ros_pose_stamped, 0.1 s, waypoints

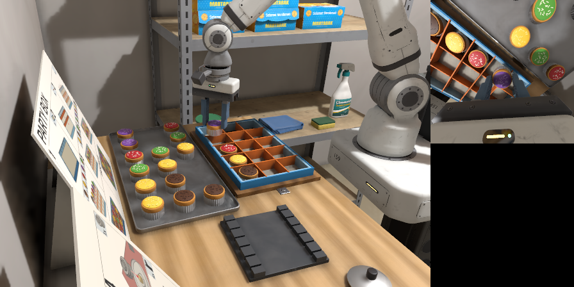R 517 -115 859, 0 -1 -100, 77 -63 1, 42. Base. Camera 760 723 1250, -25 -85 -46, -96 27 2
pose: {position: {x: 0.5170, y: -0.1152, z: 0.8588}, orientation: {x: 0.904, y: 0.428, z: 0.000, w: 0.004}}
gripper: {position: 0.0422}
base: {forward: 0.0000, left: 0.0000, turn_left: 0.000}

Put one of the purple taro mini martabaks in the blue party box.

pose: {position: {x: 0.5027, y: -0.1070, z: 0.8308}, orientation: {x: 0.903, y: 0.430, z: -0.001, w: 0.002}}
gripper: {position: 0.0420}
base: {forward: 0.0000, left: -0.0001, turn_left: 0.001}
